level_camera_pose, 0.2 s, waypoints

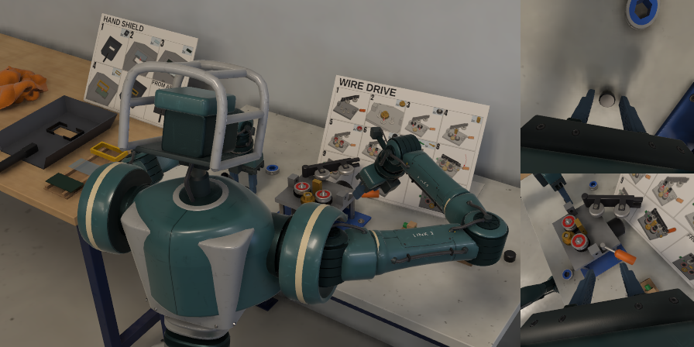R 187 1114 1569, -32 82 48, 83 0 56, 45. L -118 1249 1795, 0 100 1, 86 0 -51, 45. Base. Camera 1268, -3 56 83, 100 6 0
R547778642468582548583500556045 L470812699500600501586500449045 B500500500

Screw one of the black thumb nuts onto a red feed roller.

L470812699500600501586500449005
